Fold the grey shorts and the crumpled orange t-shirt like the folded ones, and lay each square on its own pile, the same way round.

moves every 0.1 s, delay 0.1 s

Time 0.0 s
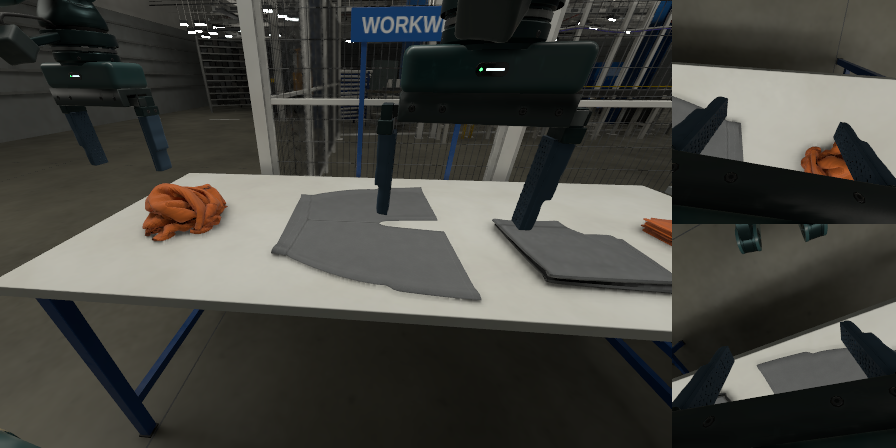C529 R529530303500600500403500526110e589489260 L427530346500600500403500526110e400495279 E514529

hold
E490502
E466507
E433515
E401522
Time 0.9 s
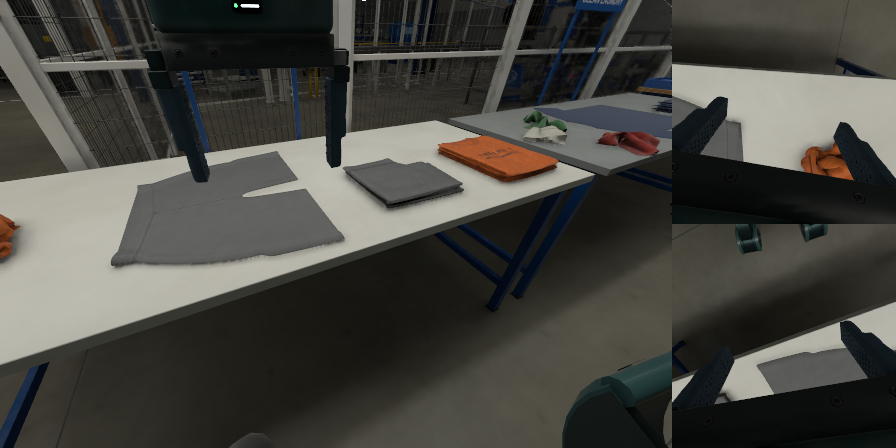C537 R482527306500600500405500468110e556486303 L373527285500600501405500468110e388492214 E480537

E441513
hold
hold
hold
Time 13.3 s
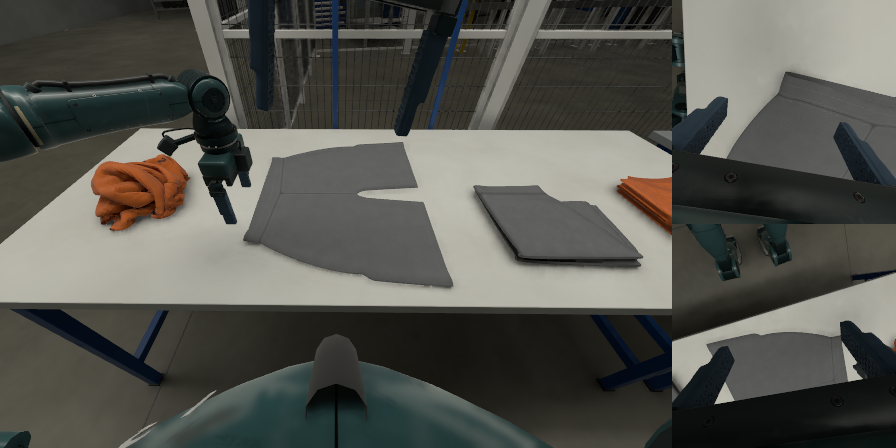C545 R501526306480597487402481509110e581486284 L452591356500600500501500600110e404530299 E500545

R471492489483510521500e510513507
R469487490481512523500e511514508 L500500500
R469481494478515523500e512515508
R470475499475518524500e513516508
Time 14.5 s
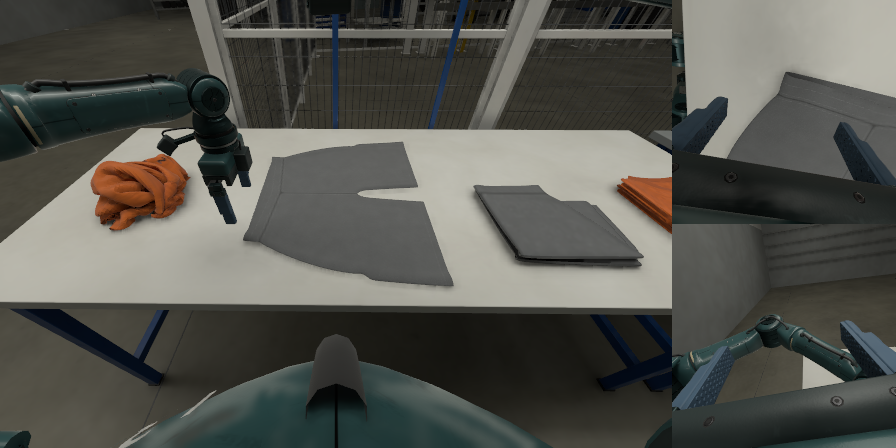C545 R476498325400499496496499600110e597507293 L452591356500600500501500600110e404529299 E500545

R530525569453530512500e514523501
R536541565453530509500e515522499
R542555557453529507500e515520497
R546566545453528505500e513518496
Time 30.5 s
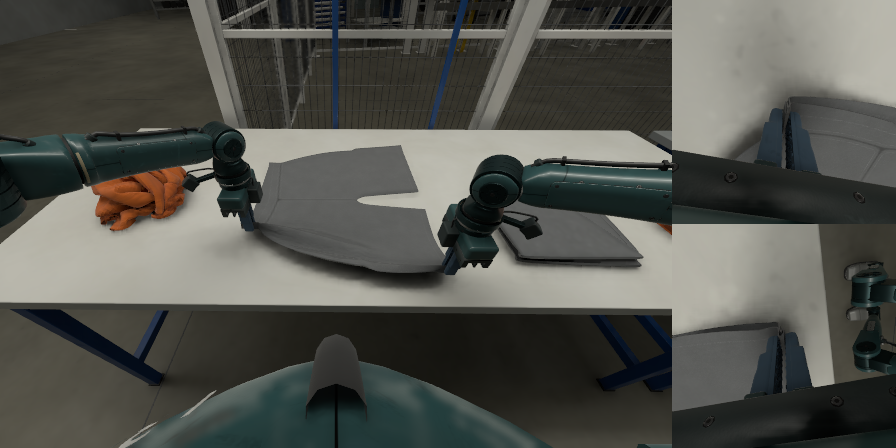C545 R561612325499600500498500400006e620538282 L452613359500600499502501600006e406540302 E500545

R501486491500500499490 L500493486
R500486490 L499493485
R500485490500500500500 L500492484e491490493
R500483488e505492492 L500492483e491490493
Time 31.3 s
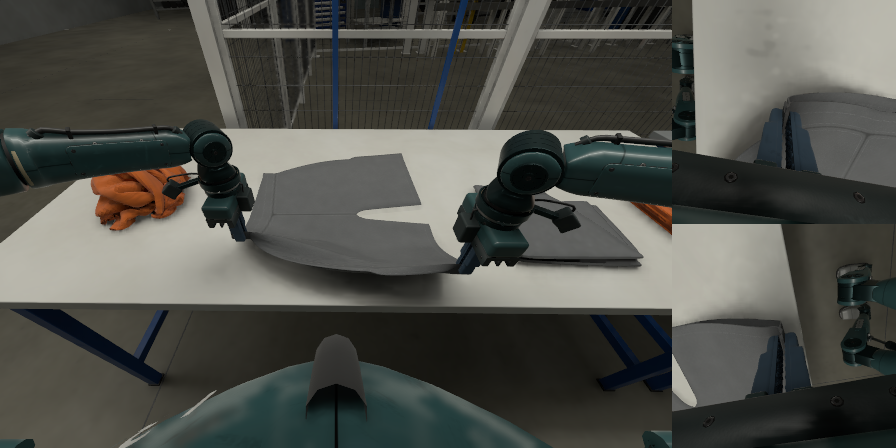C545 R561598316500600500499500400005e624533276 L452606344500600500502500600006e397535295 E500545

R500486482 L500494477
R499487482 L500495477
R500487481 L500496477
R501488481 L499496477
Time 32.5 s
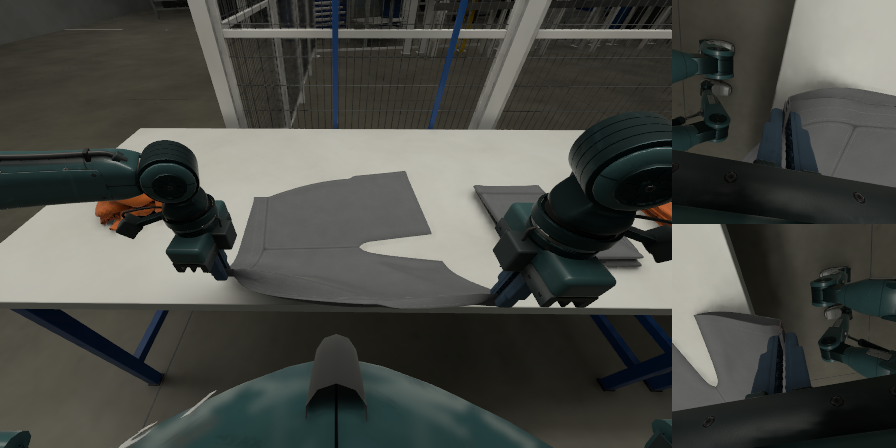C545 R561584293500600500498500400005e630530264 L452601317500600500502500600006e386533284 E500545

R500500498
L500500500
hold
hold
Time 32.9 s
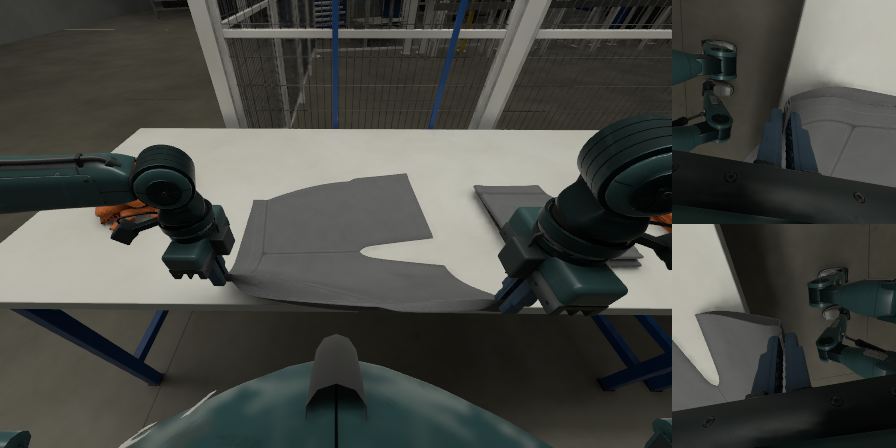C545 R561584291500600500499500400005e631530263 L452601315500600500502500600006e385533283 E500545

hold
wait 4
R500495507 L499499502
R499491513e496492506 L499497503
R499490517 L499496504
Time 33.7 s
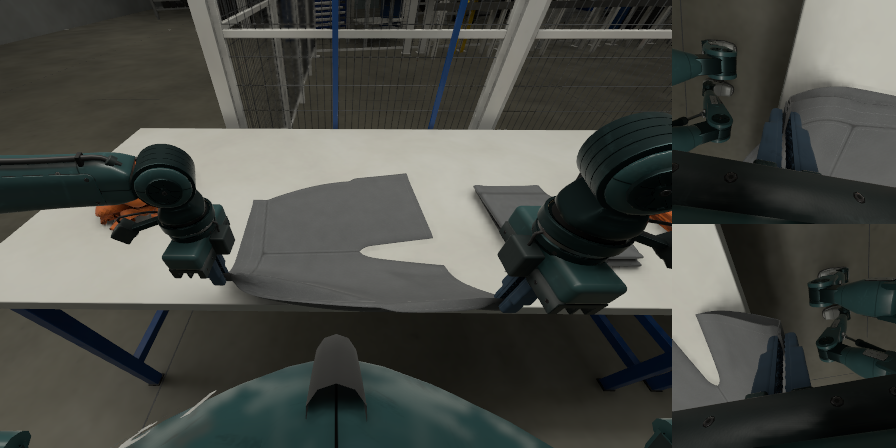C545 R561583292500600500498500400005e630530264 L452601315500600500502500600006e385533283 E500545

R499489519 L499496505
R499488522 L499496506
R499487524 L499496506
R499485526 L499495506
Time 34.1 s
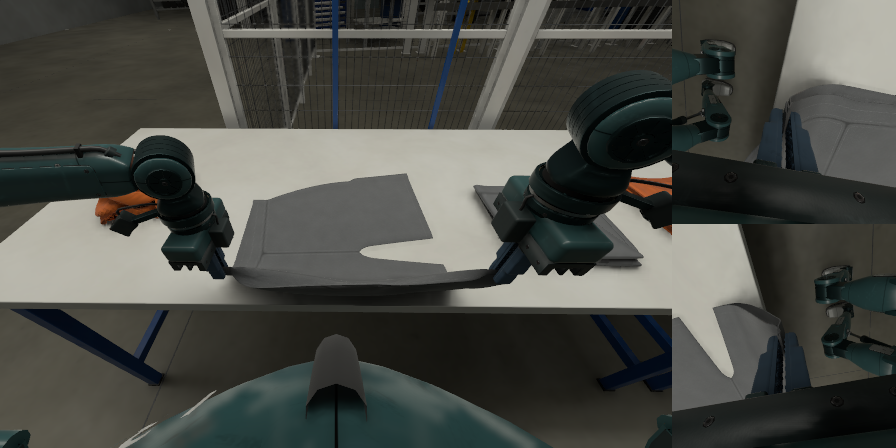C545 R560579299500600500498500400005e628527268 L451599317500600500502500600006e386532284 E500545

R499485526 L499495506
R499485526 L499495506
R499486525 L499495506
R499488522e491491510 L499495506
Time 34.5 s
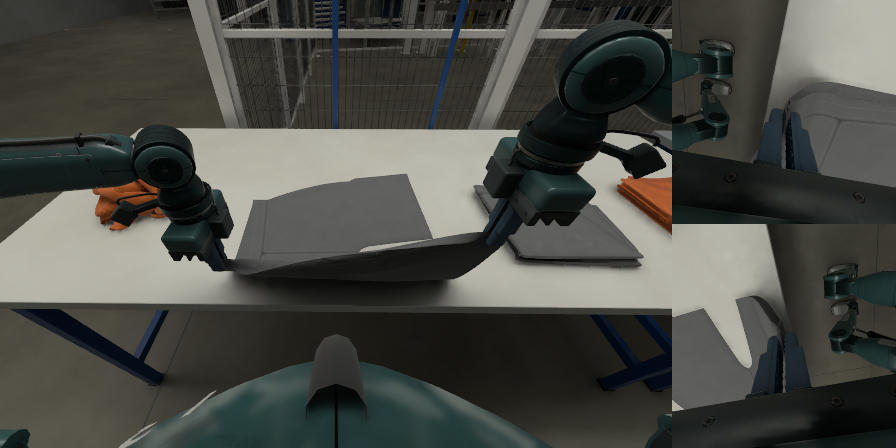C545 R560573311500600500499500400005e624524274 L451597320500600499502501600006e386531284 E500545

R500489519 L499496505
R500490518 L499497504
R499491515 L499497504
R499495509
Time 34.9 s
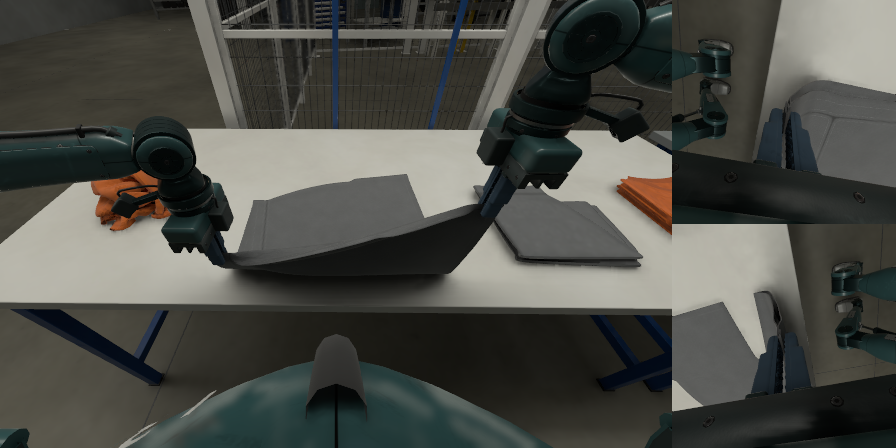C545 R560567321500600500499500400005e620521278 L451596322500600500502500600006e387531285 E500545

hold
R501500500
hold
hold
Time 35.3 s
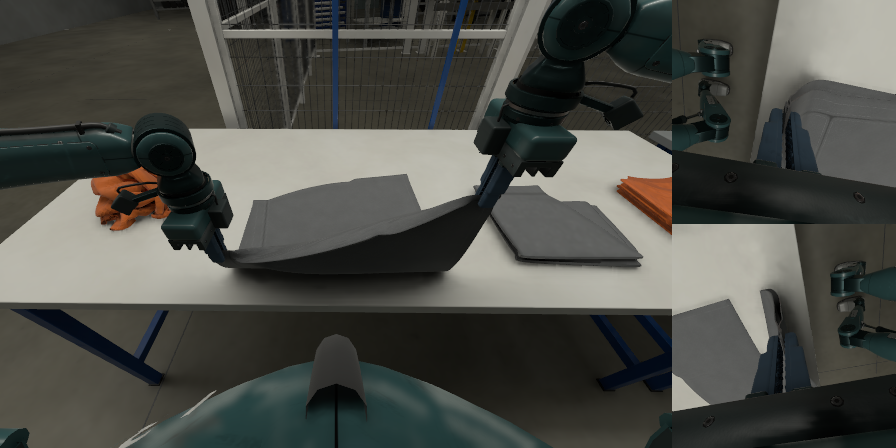C545 R560566324500600500498500400005e619521279 L451595323500600500502500600006e387531285 E500545

hold
hold
B506500500
B518500500
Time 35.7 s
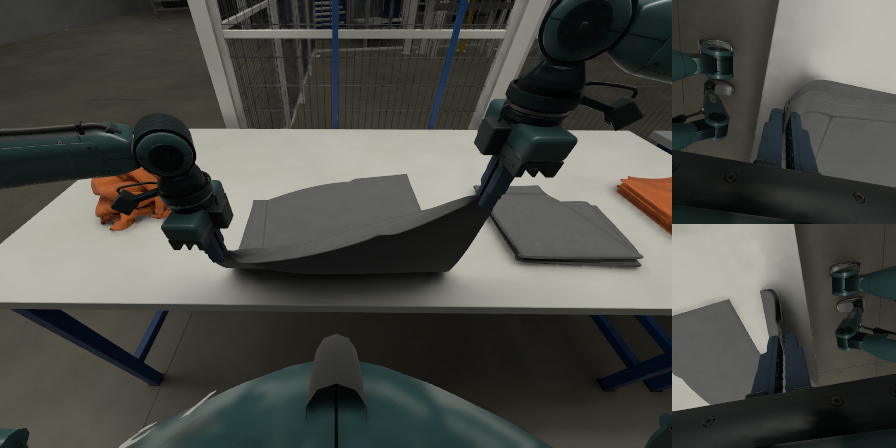C545 R560566324500600500498500400005e619521279 L451595323500600500502500600006e387531285 E500545

B533500500
B546500500
B554500500
B557500500
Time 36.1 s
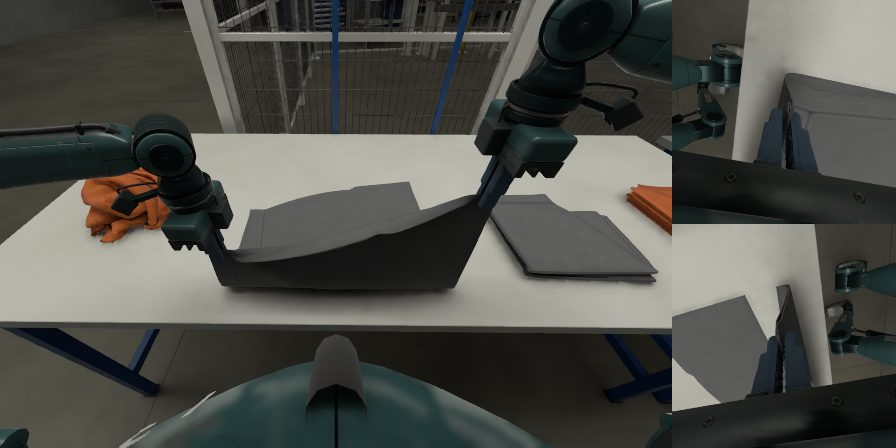C545 R560566324500600500498500400005e619521279 L451595323500600500502500600006e387531285 E500545

B556500500
B551500500
B541500500
B528500501
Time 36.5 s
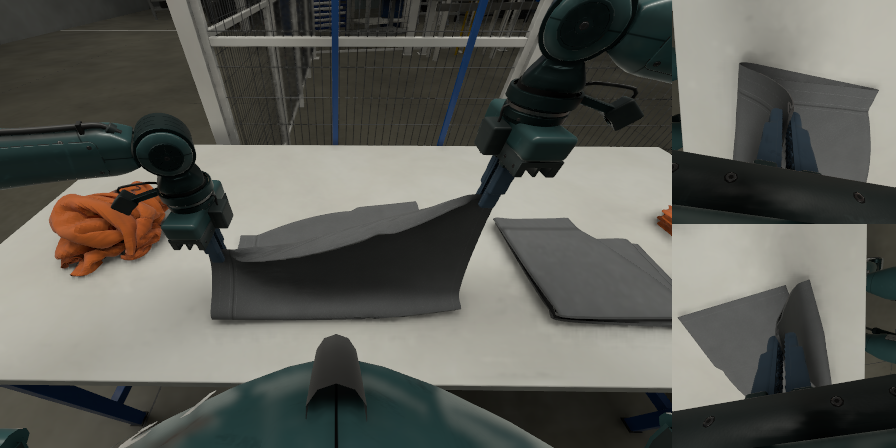C545 R560566324500600500498500400005e619521281 L451595323500600499502501600006e387531287 E500545

B513500501
hold
hold
hold
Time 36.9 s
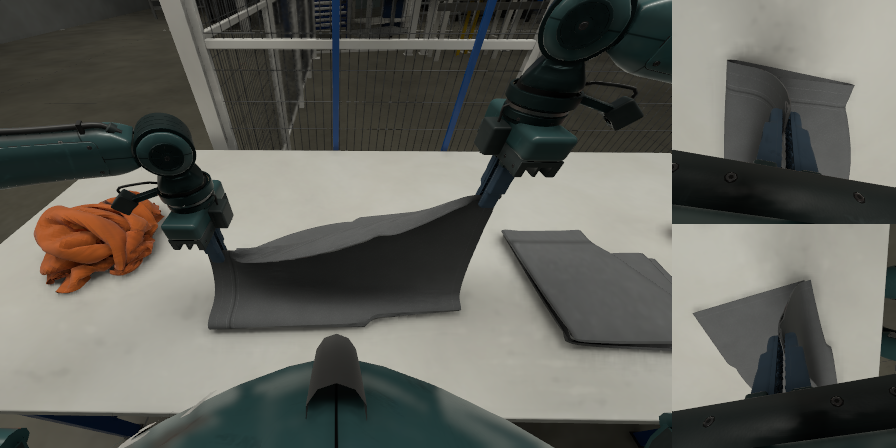C545 R560566324500600500498500400005e619521279 L451595323500600499502501600006e387531285 E500545

hold
hold
hold
hold
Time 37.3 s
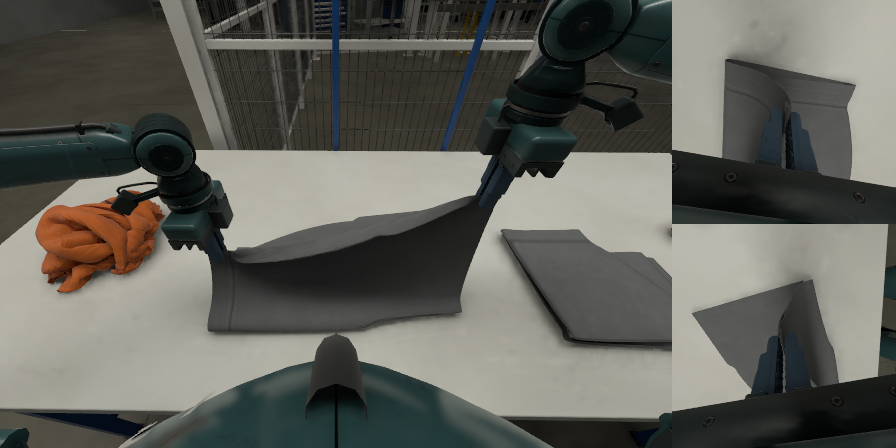C545 R560566324500600500498500400005e619521279 L451595323500600500502500600006e387531285 E500545

hold
hold
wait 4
R500502506 L500501502
R499505512 L500502504
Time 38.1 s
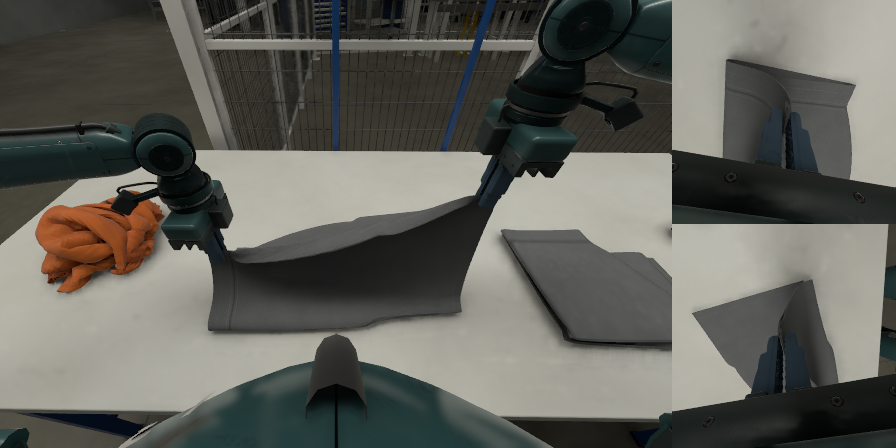C545 R560566324500600500498500400005e619521279 L451595323500600500502500600006e387531285 E500545

R499506515 L499503505
R499506516 L499504505
R499507516 L499504505
R499508517 L500504505
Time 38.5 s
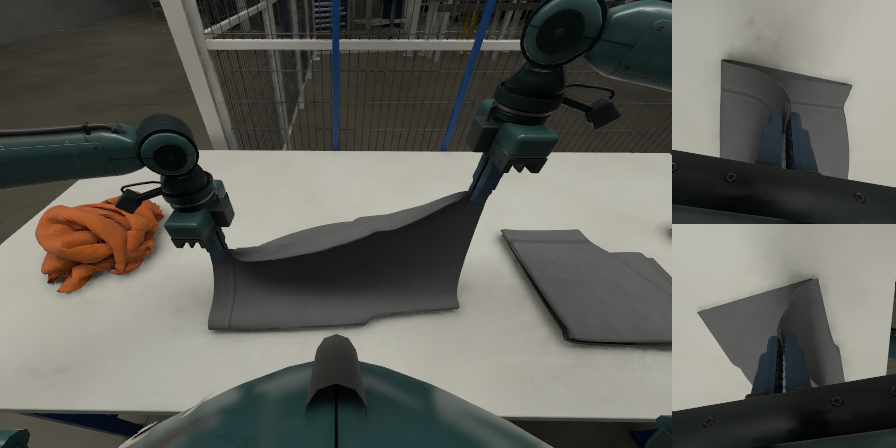C545 R559569330500600500499500400005e617522282 L450596325500600500502500600006e387531286 E500545

R499509517 L500504505
R499510518 L499504506
R499511519 L499504507
R499512519 L499505507
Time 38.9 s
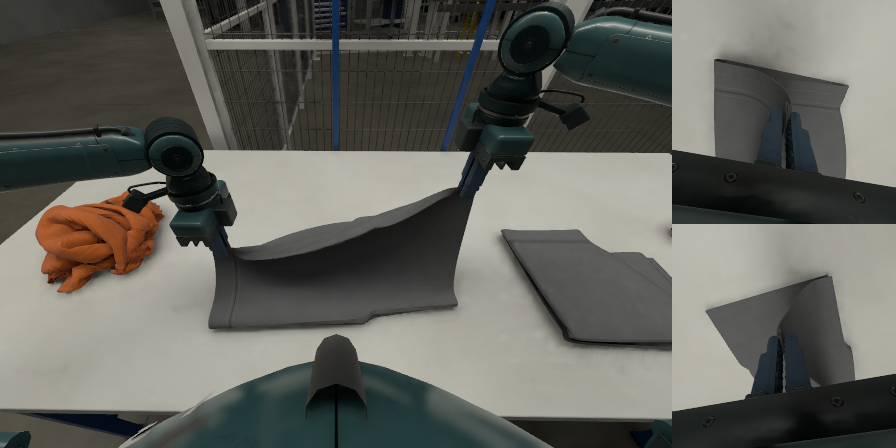C545 R559572336500600500498500400005e614524286 L450598327500600499502501600006e388532287 E500545

R499513519 L499505506
R499514520e490504510 L499506506
R499515520e489503510 L499506506
R499516519e489505510 L499506507
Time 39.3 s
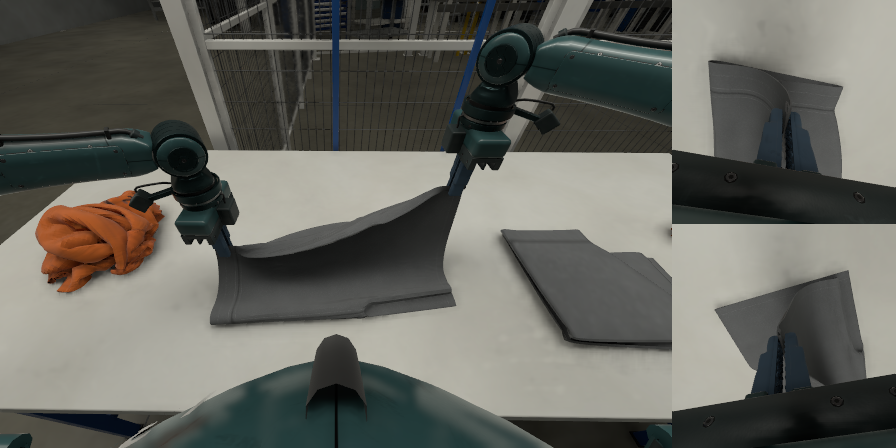C545 R559578346500600500498500400005e610526291 L450601330500600499502501600006e389533288 E500545

R499517518e490506509 L499507506
R499517517 L499507506
R499518517 L499507506
R499518516 L500507505
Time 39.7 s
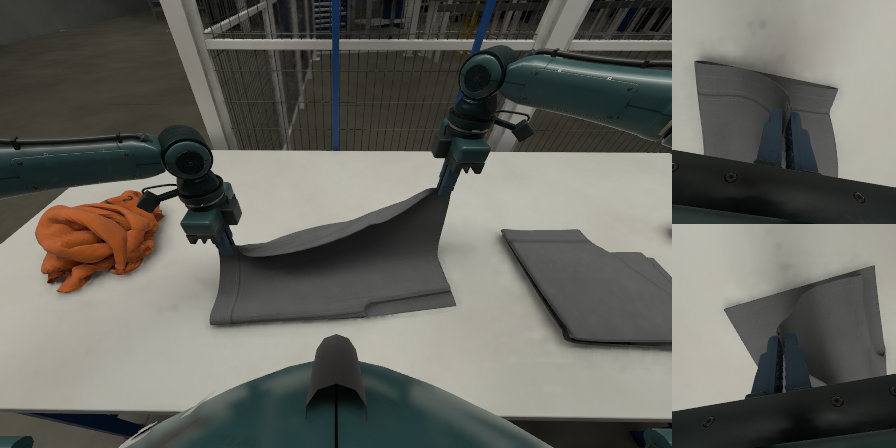C545 R558586354500600500498500400005e605528295 L450603333500600500502500600006e391534289 E500545

R498518514 L500506505
R499518513 L499506504
R499518513 L499506504
R500518512 L499506504
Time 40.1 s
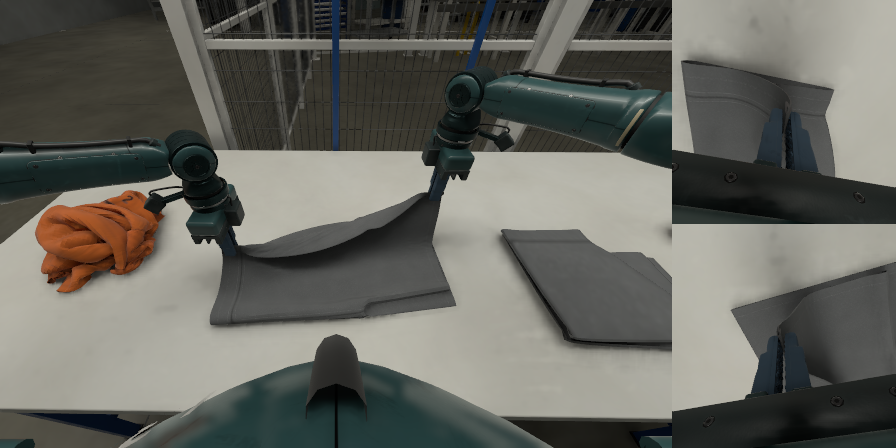C545 R558593360500600500498500400005e600533299 L450606335500600499502501600006e392536290 E500545

R499517510 L499506504
R499516509 L500505503
R499515508 L500505503
R500515507 L499505502
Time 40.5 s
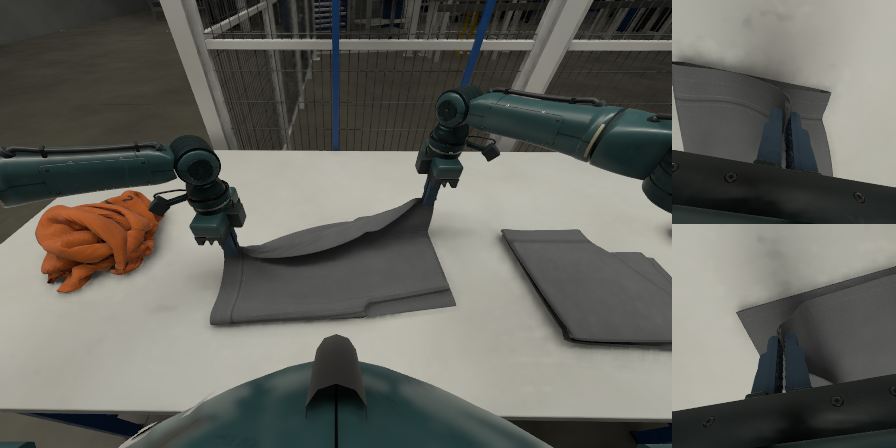C545 R557602365500600500499500400005e596537302 L449609337500600499502501600006e392537291 E500545

R500514507 L499505502
R500513506 L499504502
R500508503 L500502501
hold
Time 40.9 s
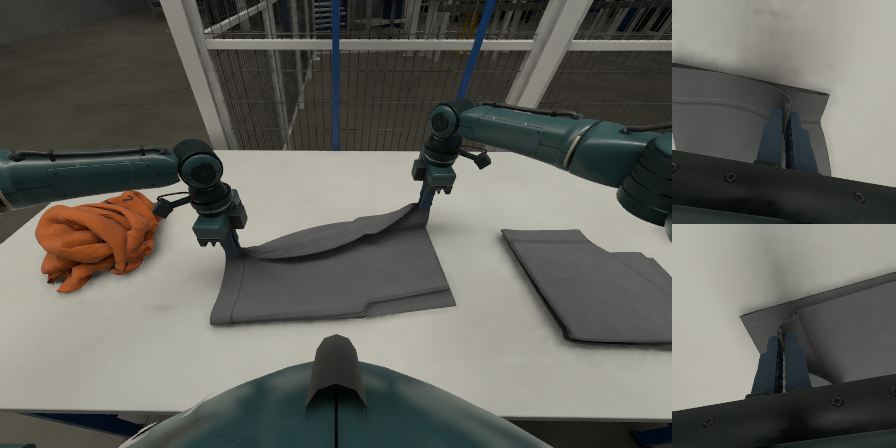C545 R557608368500600500499500400005e593541303 L449611338500600499502501600006e393538292 E500545

L500500500
hold
hold
hold
R500493495e505492498 L500497498e501500500
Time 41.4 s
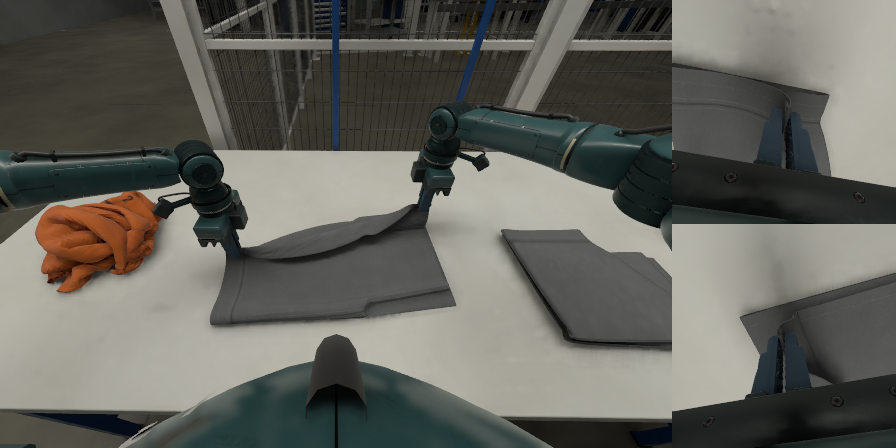C545 R557609368500600500499500400005e593541303 L449611338500600500502500600006e393538292 E500545

R500487489 L500495496e498495498
R501484486 L500493494
R501484485 L500493494
R501483484 L500493494
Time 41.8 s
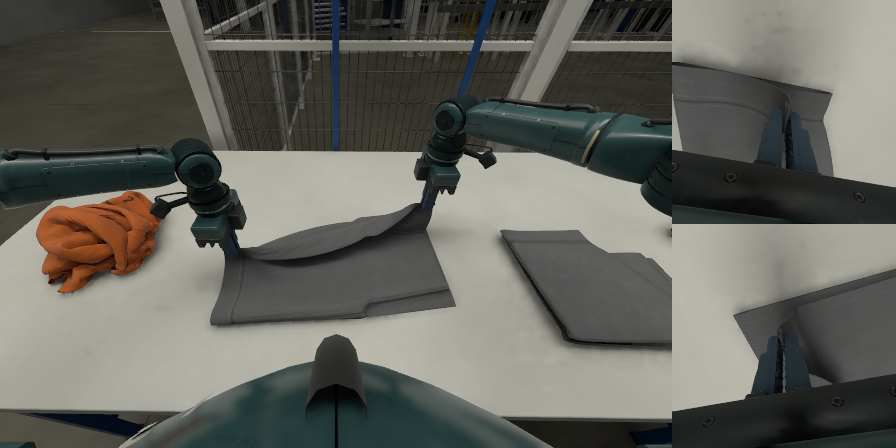C545 R557604364500600500499500400005e597537301 L449610336500600500502500600006e392537291 E500545

R500482483 L500492493
R501481481 L501492492
R501480479 L501492491
R501479478 L500492491
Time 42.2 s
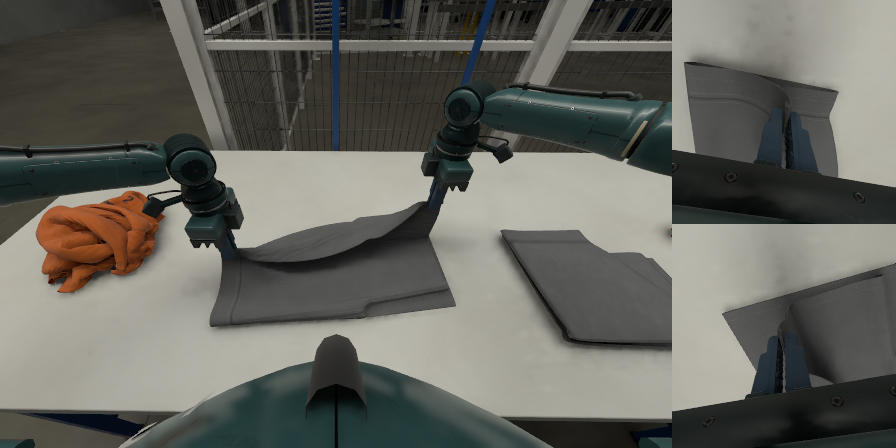C545 R557597357500600500498500400005e603533297 L449607334500600500502500600006e391536290 E500545

R501479476 L500492490
R501479474 L500491489
R501478473 L501491489
R501479473 L501492488
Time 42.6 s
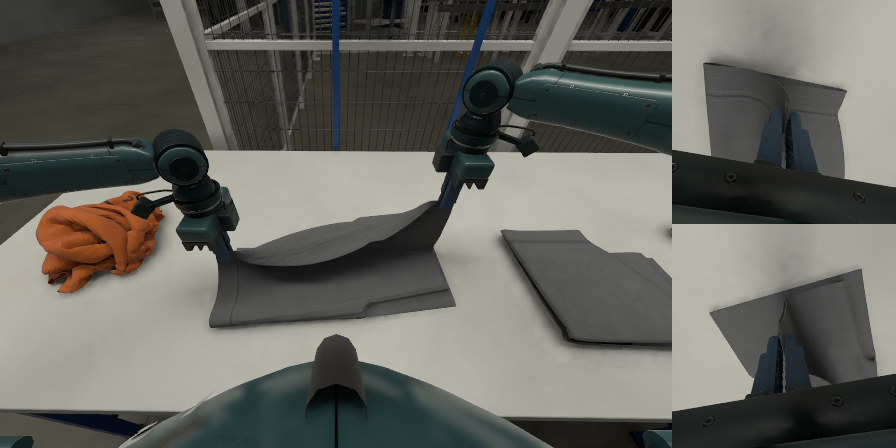C545 R558586345500600500498500400005e610529292 L449602328500600500502500600006e389535287 E500545

R501480473e512490486 L500492488
R501480473e511490486 L500492488
R502481473e511492486 L501493488
R501483474e510494487 L501494488
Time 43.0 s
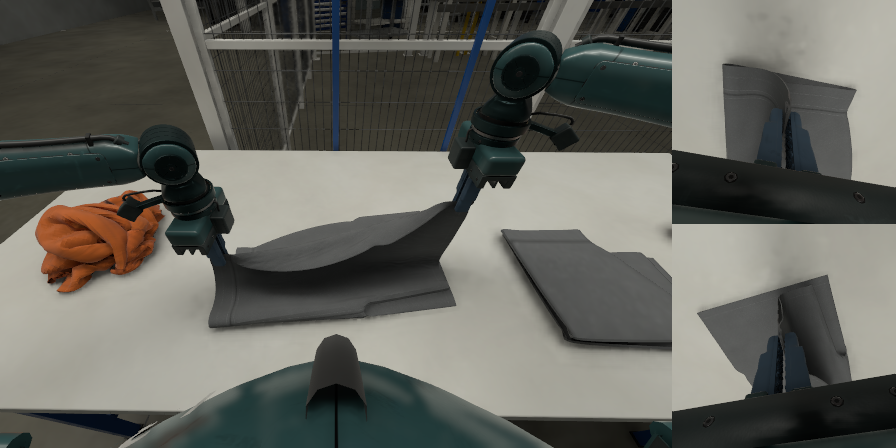C545 R558577333500600500498500400005e615525285 L450599323500600500502500600006e387533285 E500545

R501484476e509495488 L500494489
R501486477e508496489 L500495490
R501488478e508496489 L500495490
R501488480 L500496490
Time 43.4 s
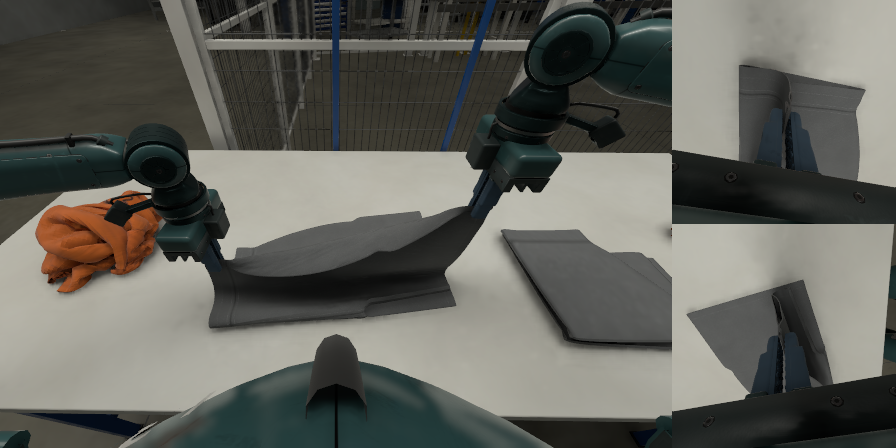C545 R558570322500600500498500400005e619523280 L450596318500600500502500600006e385532283 E500545

R501489481 L500496491
R501490482 L500497492
R501492484 L500497492
R501495490 L500498495
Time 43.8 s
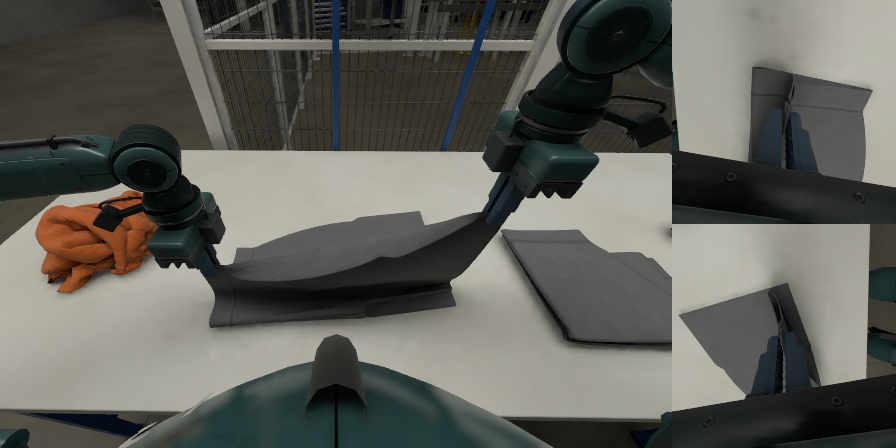C545 R559566314500600500498500400005e622522275 L450595314500600500502500600006e384532281 E500545

hold
hold
hold
hold
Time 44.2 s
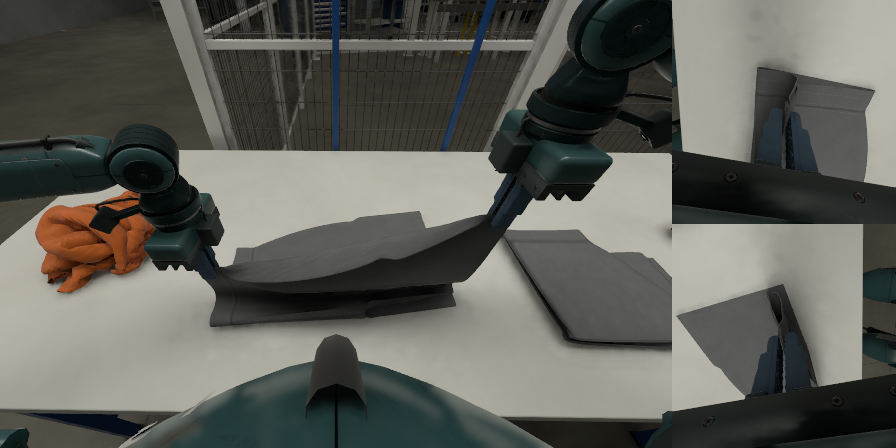C545 R559565312500600500498500400005e623521274 L450594314500600500502500600006e383532280 E500545

hold
hold
hold
hold
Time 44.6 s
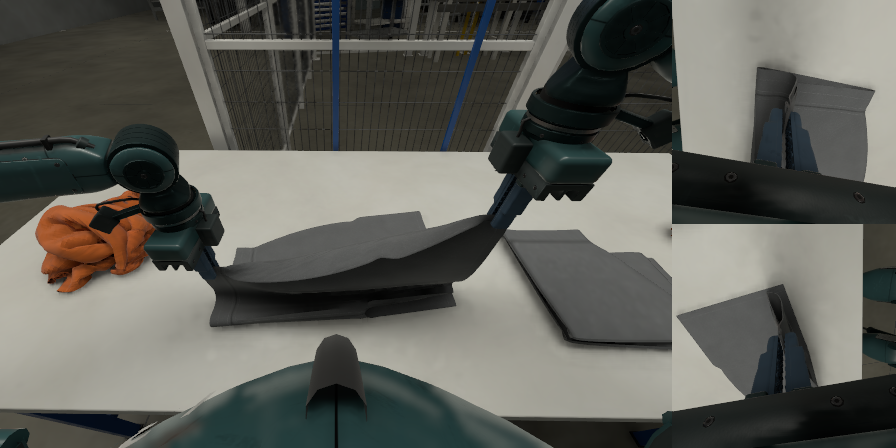C545 R559565312500600500498500400005e623521274 L450594314500600500502500600006e383532280 E500545

hold
hold
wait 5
R500497497 L500498497
R500495493 L500496495
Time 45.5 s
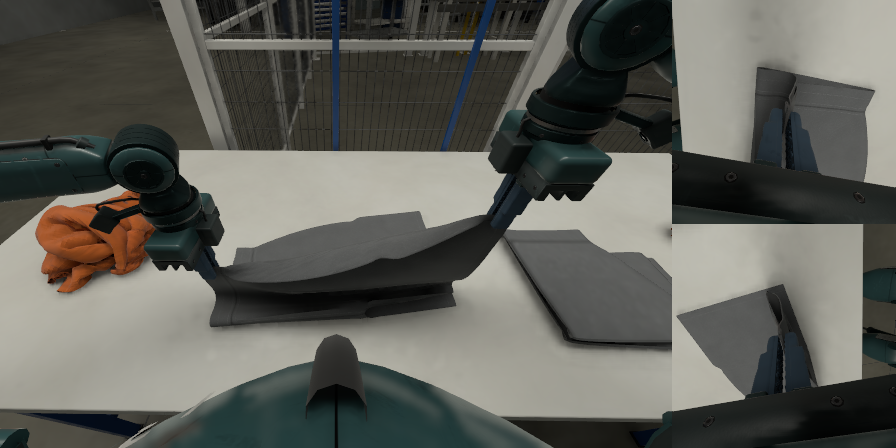C545 R559565312500600500498500400005e623521274 L450594314500600500502500600006e383532280 E500545

R500493491 L500495493e497496496
R500492490 L499494491e499494496
R500491489 L499494490
R500491488 L499493490
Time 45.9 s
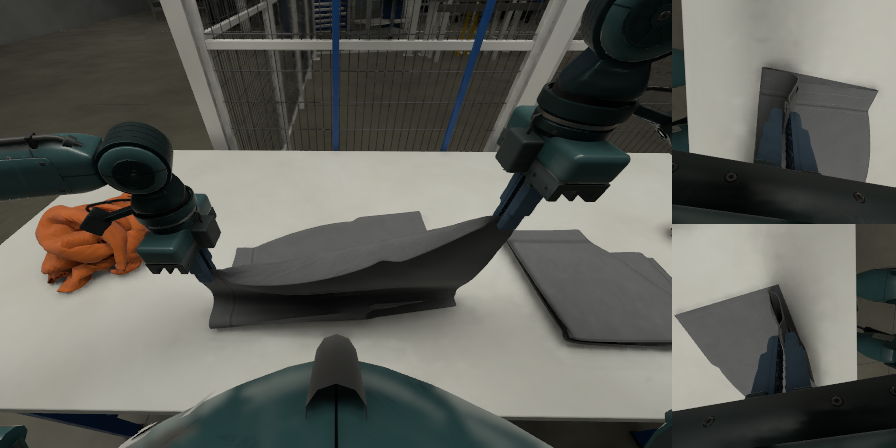C545 R559562309500600500498500400005e623520273 L450592311500600500502500600006e382530279 E500545

R500491489 L500494491
R500492490 L500494492
R500493491 L499495493
R500494492 L499496494
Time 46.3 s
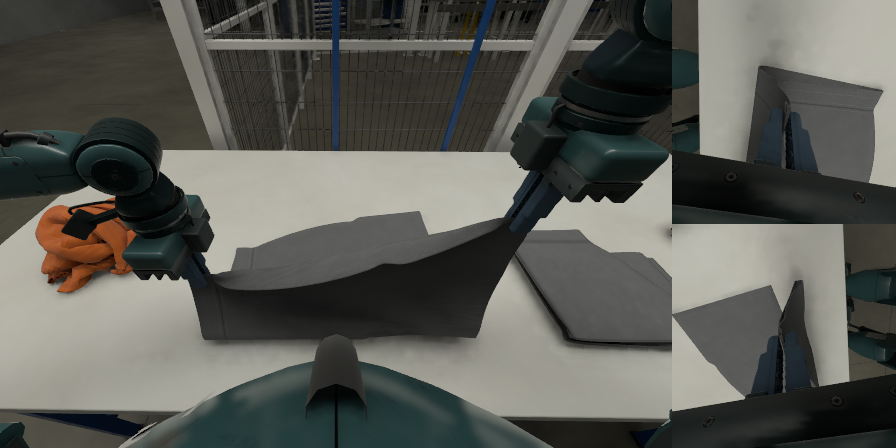C545 R558559304500600500498500400005e624519271 L450590307500600500502500600006e381529277 E500545

L500498496
R501499499 L500499499
hold
hold
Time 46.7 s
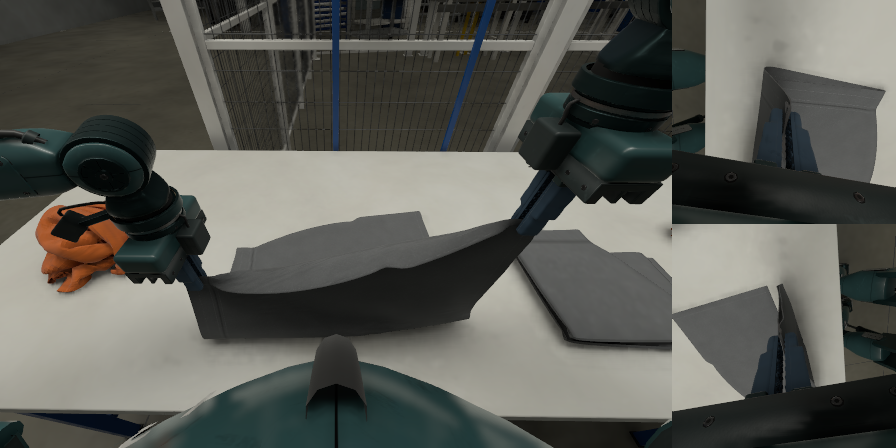C545 R558557302500600500498500400005e625519270 L450588305500600500502500600006e381529276 E500545

hold
R500500500
hold
hold
